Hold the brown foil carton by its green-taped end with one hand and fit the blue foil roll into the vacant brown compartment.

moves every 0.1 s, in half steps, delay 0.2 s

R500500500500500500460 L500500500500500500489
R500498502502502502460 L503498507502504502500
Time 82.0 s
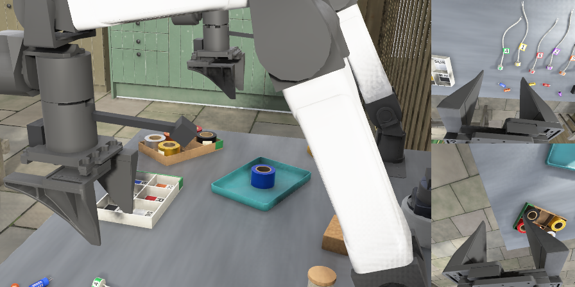C522 R513577519501600499471499404075 L472578378501600501472501404075

R499498506505508507460 L509496520505508505500
R497498506506512513460 L519494533511514508500
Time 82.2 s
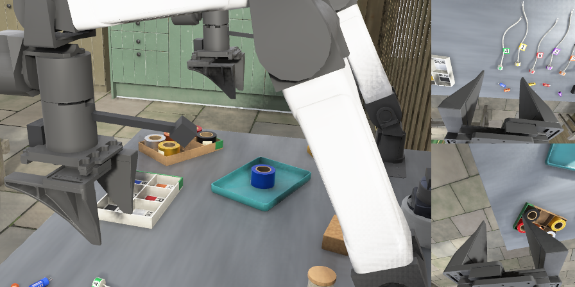C522 R513577519501600499471499404062 L472578378501600501472501404065

R495498505509518520476 L532492552514520512500
R490496502510522524500 L541492563516526515500
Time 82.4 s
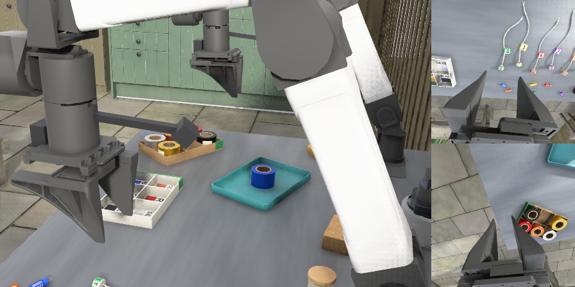C522 R513578520499600500469499405023 L473579380500600502469502405064

R486496500512522528500 L546494568518530517500
R486498502514524528500 L547496572520530515500
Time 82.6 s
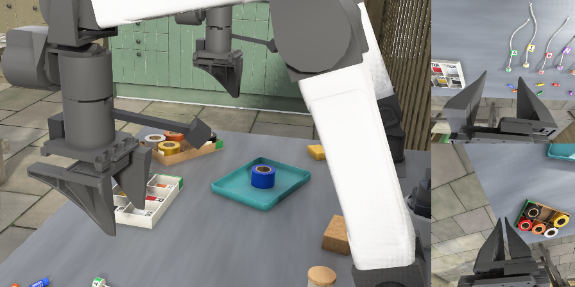C522 R512578519492600503462499407009 L477578387496600508460506408064

R490500502514526528500 L551498575520532515500
R488500500512524528500 L551500575520532515500
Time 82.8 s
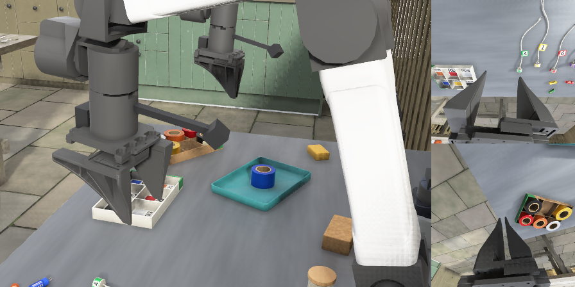C522 R511578519485599506457499410009 L481578392493599513453508412064

R488500498511524530500 L549500573520532515500
R486500498511526530500 L549500575520532515500
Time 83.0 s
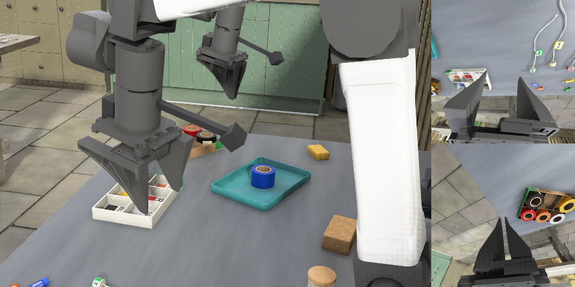C522 R510579520476596513448498415009 L487579401490597521442511419064

R488500500511526530500 L549498576520532517500
R486500502512524528500 L551498575520532517500
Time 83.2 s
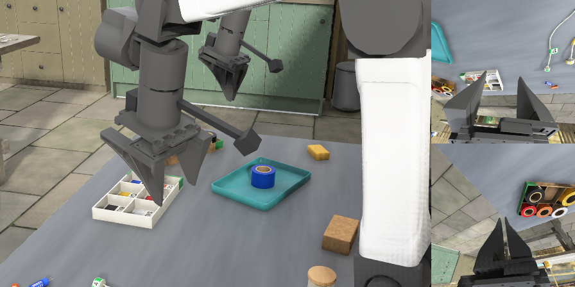C522 R509579519469593518441496419009 L491579408488595528434513426064

R488500500512524528500 L552498569520532515500
R486502498512524528500 L554500569520532515500
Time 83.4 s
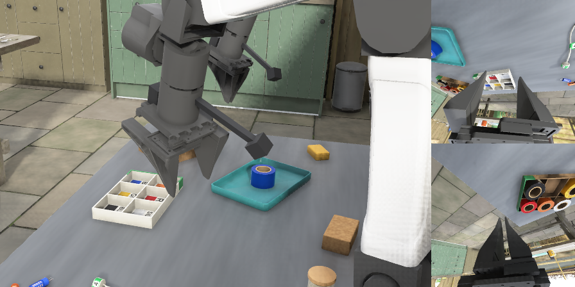C522 R508580520464590522437494423009 L495579413486593533428513432064

R486508496510522526500 L554498571520532515500
R483520491507518517500 L553498573520532515500
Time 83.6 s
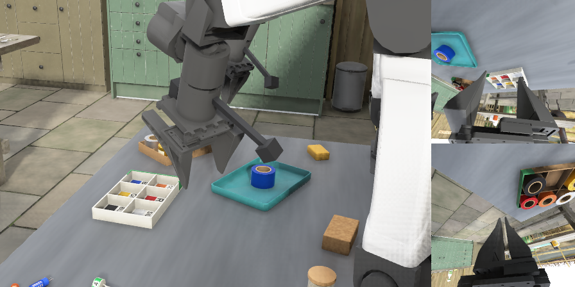C522 R506581519457585530430490429009 L501580422485590542419513443064

R484538487505512509500 L551498573520532515500
R484540485504506503500 L552506571516532513500
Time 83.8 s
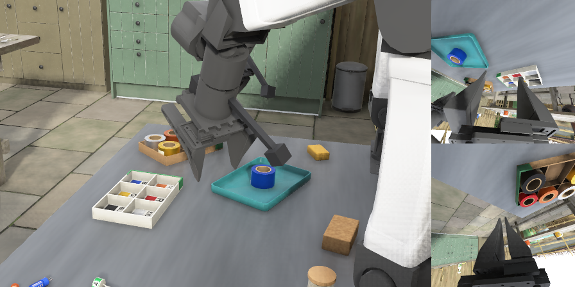C522 R505582519454582534427488432009 L505580427485587547415513450064

R488538488 L552516569514532512500
R493528491 L554520571512532512500
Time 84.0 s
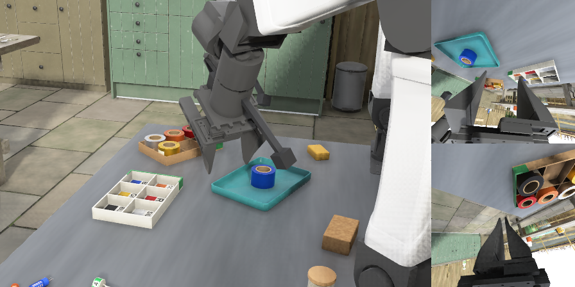C522 R503585517453580537425486435009 L510580436487583555408511461064

R499520496 L556524571513534510500
L552524567513532510500
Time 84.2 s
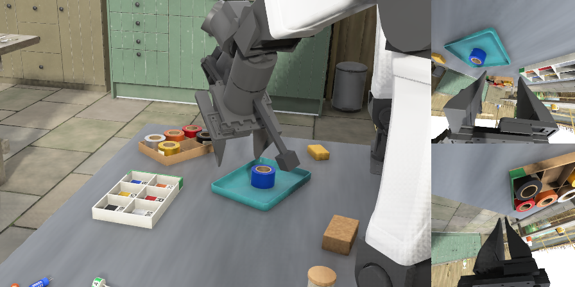C522 R502587517453580537425486435009 L515581443489579560404508472064

L547524560513530510500
L542526553511526510500
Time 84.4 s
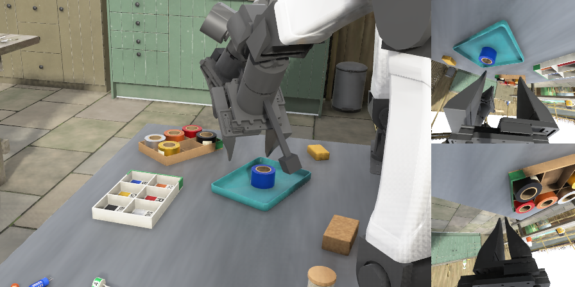C522 R502588516453580537425487435009 L520582450492575565402506482064

L534532540509520507500
L525534524505514505500
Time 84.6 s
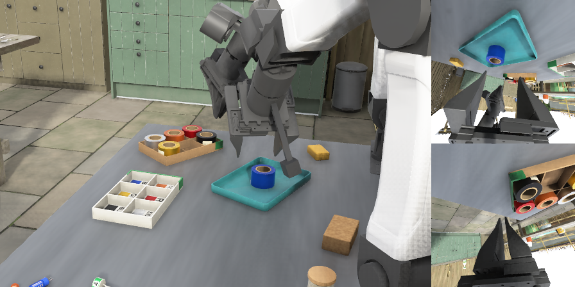C522 R502588516453580537425487435009 L523583454494573568401503489064

L515534510
L510526504
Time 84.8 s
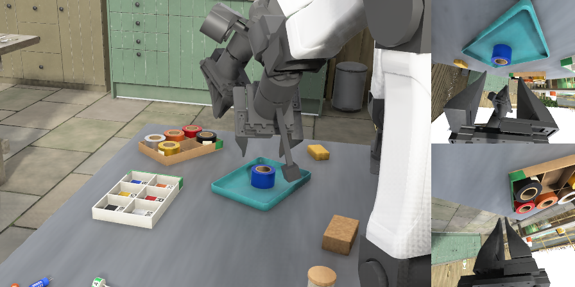C522 R502588516453580537425487435009 L525585458496570571400501494064

hold
hold
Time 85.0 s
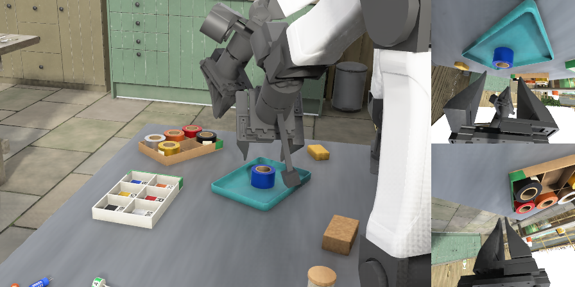C522 R502588516453580537425487435009 L526587459496570571400500495064

R500512498
R497514495500502502500 L504516503501500496500
R491518494501504506500 L499520504503496494500
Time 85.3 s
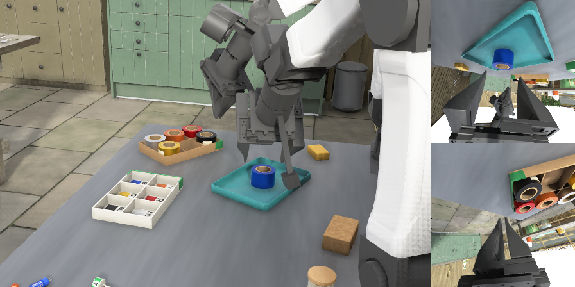C522 R502588516453580537425487435009 L526587458497570571400500495064

R485524492501504508500 L503528509505496493500
R481526491501504508500 L504532511505498493500
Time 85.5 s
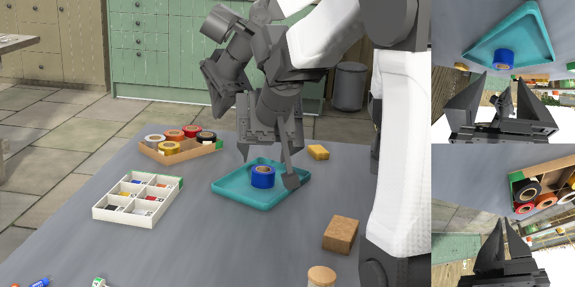C522 R501588516452579537425485435009 L526588459496569572400501493064

R481528491 L505534507505500493500
R485528492500502502500 L504532503
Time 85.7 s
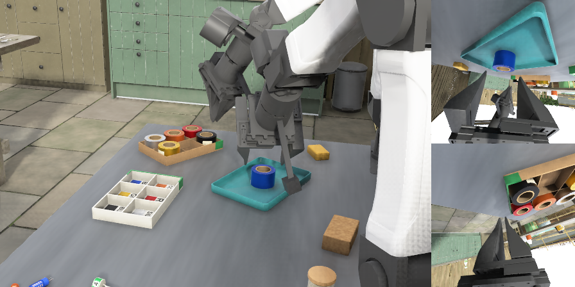C522 R500590515450578537425483436009 L526590460497568573400503493064

R489528490 L502528498
R493524493 L500522498
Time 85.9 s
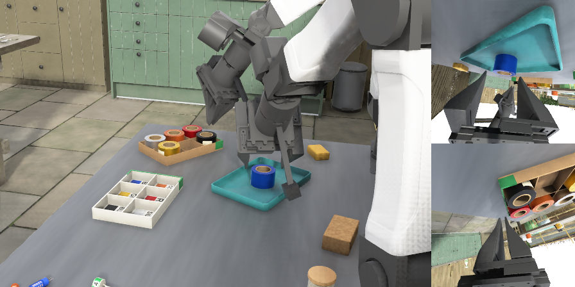C522 R498591514449577537425482436009 L526592461498566575400504493064

R497520493
R499516496 L500514498
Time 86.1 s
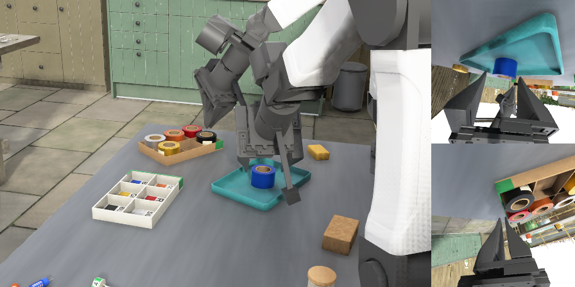C522 R497593514449577537425481436009 L526594461498566575400504493064

R500514498
hold
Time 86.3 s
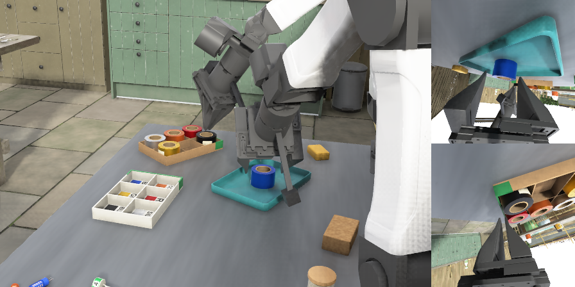C522 R496594513449577537425481436009 L526594461498566575400504493064

hold
L501510496498498498494
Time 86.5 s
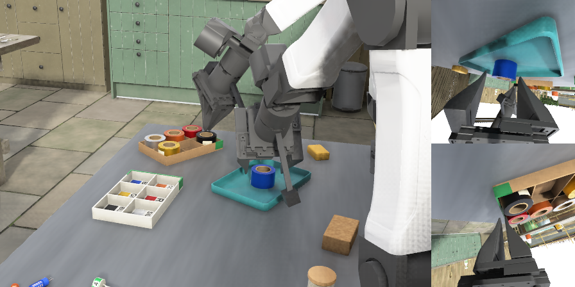C522 R496594513449577537425481436009 L526594461498566575400504493064

hold
L500512498498500498494
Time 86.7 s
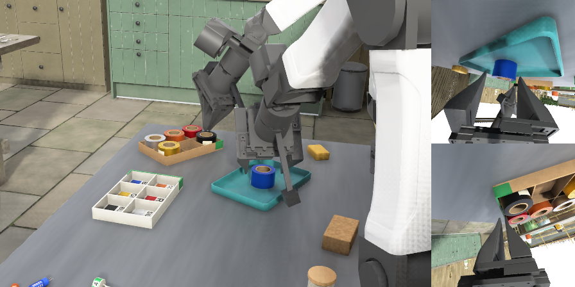C522 R496594513449577537425481436009 L526594461498566575400504493063

hold
L500510498498500498494
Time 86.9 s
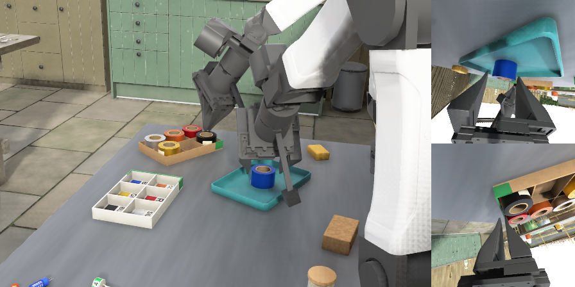C522 R496594513449577537425481436009 L526594461498566575400505493052

hold
L500508498500500498494
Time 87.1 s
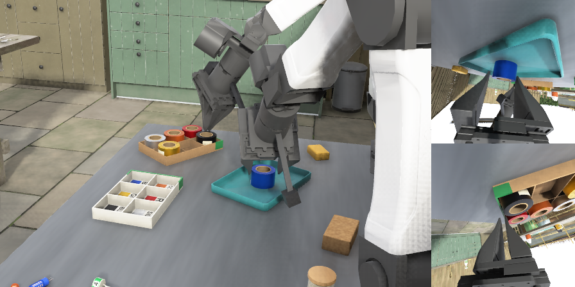C522 R496594513449577537425481436009 L526594461498566575400505493046

hold
hold
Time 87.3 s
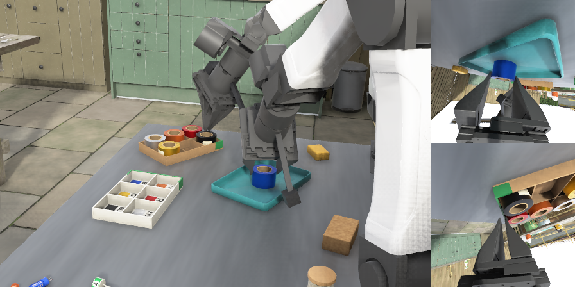C522 R496594513449577537425481436009 L526594461498566575400505493045

hold
L501510496498500498494
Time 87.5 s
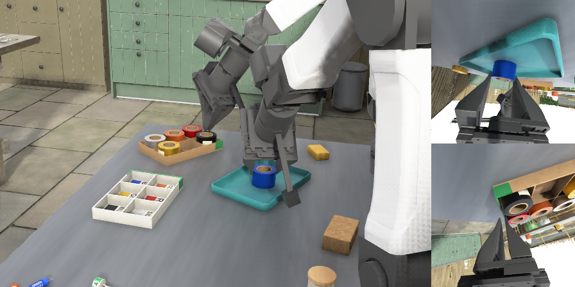C522 R496594513449577537425481436009 L526594461498566575400505493044

hold
hold
